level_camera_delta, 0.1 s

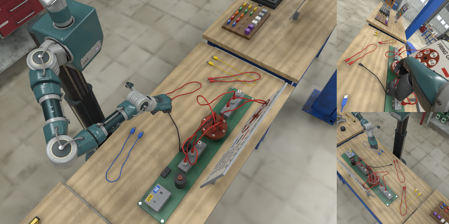R -86 1098 699, -2 100 7, 83 -2 56, 13, tips 17 27 107, 17 66 108, 7 44 74, -10 40 66, -21 39 59. Base. Camera 2181, -4 85 53, 100 5 0

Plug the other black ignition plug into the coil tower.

R507501547512505510500t500499500i500500500m500500500r500500500l500500500
